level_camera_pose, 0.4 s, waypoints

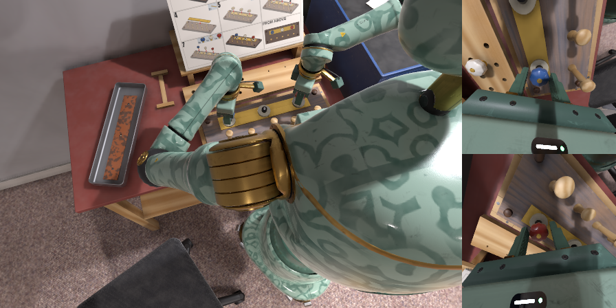R 204 795 533, -1 100 1, -41 0 -91, 43. L -28 794 467, -1 100 0, -15 0 -99, 43. Base. Camera 865, -2 92 38, 100 3 0
R551699383499600501459500409043 L493699367499600500485500401043 B500500500

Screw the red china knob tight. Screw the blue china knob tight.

R551699383499600501538501407043 L493699367500600500566500425043
